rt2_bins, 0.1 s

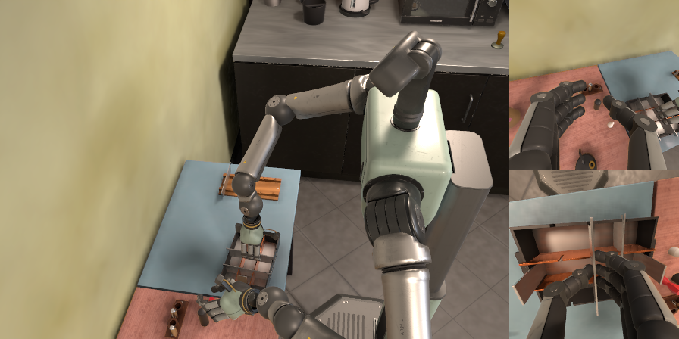R 449 11 895, -1 13 -99, 7 99 13, 0, tips 0 -7 144, 23 7 146, 0 7 146, -23 6 146. L 503 301 1112, 77 -27 -57, -33 -94 -1, 26, tips 0 23 145, 23 -21 146, 0 -21 146, -23 -21 146. Base. Camera 233 844 2208, 15 -68 -72, -98 -17 -5

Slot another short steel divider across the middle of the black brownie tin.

0 127 128 124 128 127 128 255 128 128 128 128 128 128 128 128 128 128 128 128 128 128 128 128 128 128 201 128 128 128 128 128 128 128 128 128 128 128 128 128 128 128
